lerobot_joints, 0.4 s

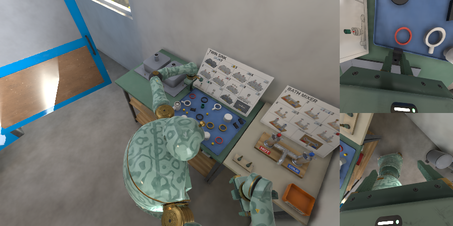R joints 136 50 -87 126 -99 123 -143, 365 -189 292, 0 0 -100, 0 -100 0, 110. L joints 106 102 -99 86 122 -100 -35, 338 654 67, 0 -2 -100, -77 -64 1, 21. Torso joints 220. Base. Camera 92 -250 1067, 4 56 -83, 99 -12 -3
{"right_j1.pos": 136.2, "right_j2.pos": 50.1, "right_j3.pos": -87.4, "right_j4.pos": 126.4, "right_j5.pos": -98.9, "right_j6.pos": 122.9, "right_j7.pos": -143.0, "right_grip.pos": 100, "left_j1.pos": 105.6, "left_j2.pos": 101.6, "left_j3.pos": -99.4, "left_j4.pos": 86.0, "left_j5.pos": 121.8, "left_j6.pos": -99.5, "left_j7.pos": -35.1, "left_grip.pos": 19, "t1.pos": 220.1, "forward.pos": 0.0, "left.pos": 0.0, "turn_left.pos": 0.0}

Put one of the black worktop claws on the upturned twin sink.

{"right_j1.pos": 136.2, "right_j2.pos": 50.0, "right_j3.pos": -87.4, "right_j4.pos": 126.4, "right_j5.pos": -99.0, "right_j6.pos": 122.9, "right_j7.pos": -143.1, "right_grip.pos": 100, "left_j1.pos": 104.6, "left_j2.pos": 100.8, "left_j3.pos": -99.9, "left_j4.pos": 74.4, "left_j5.pos": 122.7, "left_j6.pos": -98.0, "left_j7.pos": -45.7, "left_grip.pos": 12, "t1.pos": 220.0, "forward.pos": 0.1, "left.pos": 0.0, "turn_left.pos": 0.0}
